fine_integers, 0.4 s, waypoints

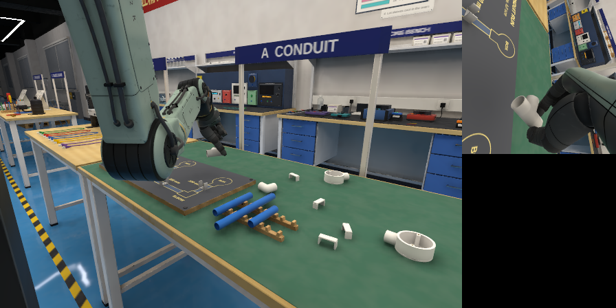R 429 463 108, 49 -9 -86, 24 97 3, 9, tips 19 36 148, 21 76 150, 9 54 76, -13 52 68. Camera 90 -350 337, 40 87 -27, 91 -42 -1
42942,46333,10768,3235,25952,-454,914,1914,3640,14827,2132,7564,14992,857,5364,7618,-1331,5178,6766

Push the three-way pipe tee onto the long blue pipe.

32536,50837,10849,8701,24790,-1840,0,2063,5258,14395,2369,5907,14486,857,5366,7609,-1330,5185,6766
